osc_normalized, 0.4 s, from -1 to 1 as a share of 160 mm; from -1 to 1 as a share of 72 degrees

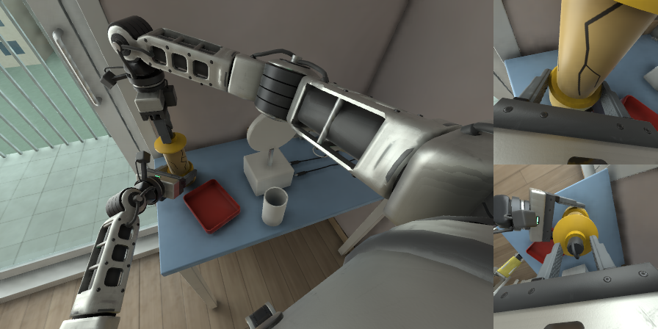R 568 -72 190, 0 0 -100, 94 -34 0, 46. L 567 -72 40, 61 -66 -44, -74 -68 0, 78. Base. Head -30 47. Camera 109 -40 515, 58 -34 -74, -50 -86 0

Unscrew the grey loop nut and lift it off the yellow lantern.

[-0.003, -0.002, -0.005, 0.000, 0.000, 0.000, 0.88, 0.000, 0.000, 0.000, 0.000, 0.000, 0.000, -0.24, 0.000, 0.000, 0.000, 0.000, 0.000]
